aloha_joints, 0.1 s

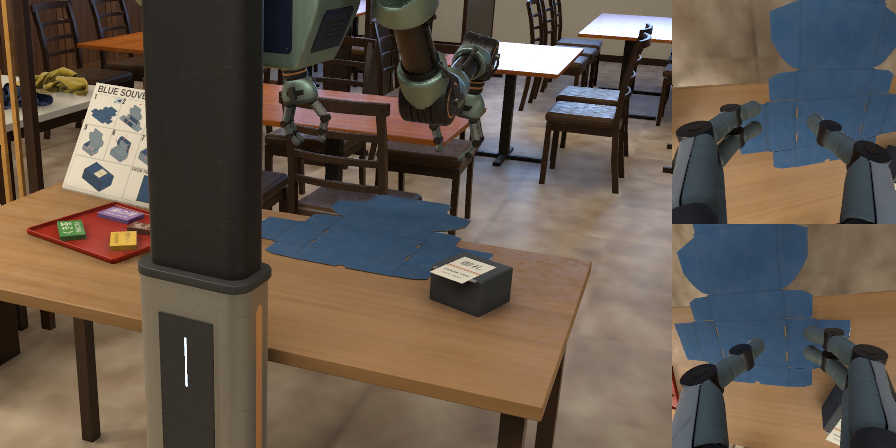R joints 34 0 70 12 -98 92, 618 -191 224, 10 21 -97, 2 -98 -21, 40, tips 0 -29 145, 12 28 146, -12 28 146. L joints 34 -2 66 10 -94 91, 620 167 207, 10 -21 -97, -3 -98 20, 46, tips 0 32 146, 12 -31 146, -12 -31 147. Torso joints 906. Base. Camera -1240 -740 715, 86 38 -33, 42 -91 3
[0.600, -0.038, 1.157, 0.178, -1.642, 1.589, 0.37, 0.000, 0.032, 0.146, 0.012, -0.031, 0.146, -0.012, -0.031, 0.147, 0.601, -0.005, 1.215, 0.204, -1.705, 1.603, 0.31, 0.000, -0.029, 0.145, 0.012, 0.028, 0.146, -0.012, 0.028, 0.146, 0.906, 0.000, 0.000, 0.000]

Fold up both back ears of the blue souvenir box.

[0.597, -0.034, 1.162, 0.183, -1.644, 1.588, 0.37, 0.000, 0.032, 0.146, 0.012, -0.031, 0.146, -0.012, -0.031, 0.147, 0.598, -0.009, 1.221, 0.198, -1.707, 1.604, 0.32, 0.000, -0.029, 0.145, 0.012, 0.028, 0.146, -0.012, 0.028, 0.146, 0.906, 0.010, -0.029, 0.029]
